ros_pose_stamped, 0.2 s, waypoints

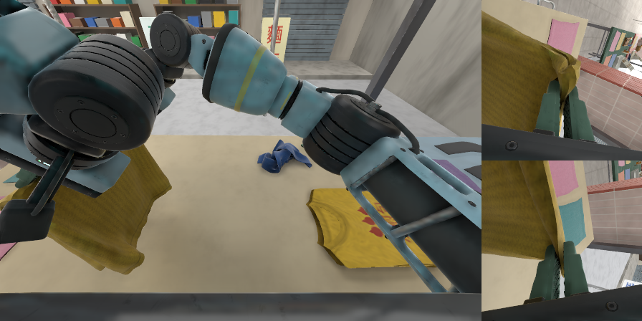R 492 273 1212, 1 82 -57, 0 57 82, 7. L 290 277 1211, 0 82 -58, 1 58 82, 6. Base. Head 0 45. Camera 155 0 1389, 71 0 -71, 0 -100 0
right_pose: {position: {x: 0.4925, y: 0.2731, z: 1.2124}, orientation: {x: 0.002, y: 0.887, z: 0.462, w: 0.004}}
right_gripper: {position: 0.0067}
left_pose: {position: {x: 0.2904, y: 0.2769, z: 1.2112}, orientation: {x: -0.004, y: -0.887, z: -0.461, w: 0.002}}
left_gripper: {position: 0.0064}
base: {forward: 0.0000, left: 0.0000, turn_left: 0.000}
head: {pan: 0.000, tilt: 0.785}

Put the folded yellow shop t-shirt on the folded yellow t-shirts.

right_pose: {position: {x: 0.4921, y: 0.2727, z: 1.2135}, orientation: {x: 0.007, y: 0.888, z: 0.459, w: 0.005}}
right_gripper: {position: 0.0062}
left_pose: {position: {x: 0.2893, y: 0.2766, z: 1.2118}, orientation: {x: -0.007, y: -0.888, z: -0.460, w: 0.005}}
left_gripper: {position: 0.0041}
base: {forward: 0.0009, left: -0.0689, turn_left: -0.001}
